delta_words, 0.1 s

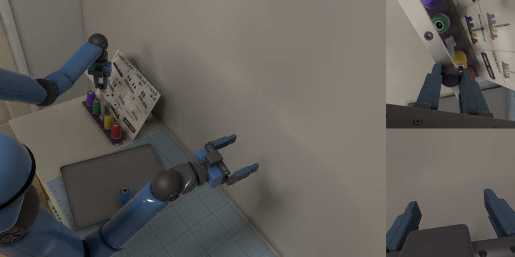R 238 624 506, 87 -9 48, 48 0 -87, 94. L -267 960 1094, 0 100 0, 100 0 3, 28. Base. Camera 1198, 12 73 67, 99 -17 0

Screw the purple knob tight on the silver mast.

R right 0 L right 0 cw 13 open 10 B500500500
